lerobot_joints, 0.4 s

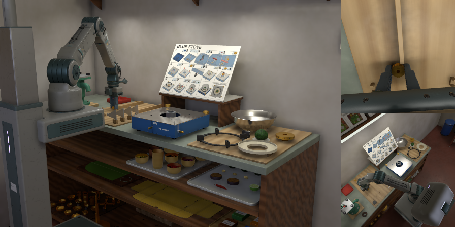R joints -29 55 0 84 0 41 28, 574 285 28, -1 -1 -100, 1 -100 1, 24. Torso joints 517. Base. Camera -855 -1404 508, 73 64 -23, 66 -75 0
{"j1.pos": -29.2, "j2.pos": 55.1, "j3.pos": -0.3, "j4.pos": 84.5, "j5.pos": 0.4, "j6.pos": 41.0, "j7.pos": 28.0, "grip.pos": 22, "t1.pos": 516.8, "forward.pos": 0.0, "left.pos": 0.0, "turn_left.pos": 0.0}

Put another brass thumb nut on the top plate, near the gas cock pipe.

{"j1.pos": -22.9, "j2.pos": 43.0, "j3.pos": 4.0, "j4.pos": 97.3, "j5.pos": -4.7, "j6.pos": 40.0, "j7.pos": 11.0, "grip.pos": 0, "t1.pos": 516.9, "forward.pos": 0.1, "left.pos": 0.0, "turn_left.pos": 0.0}
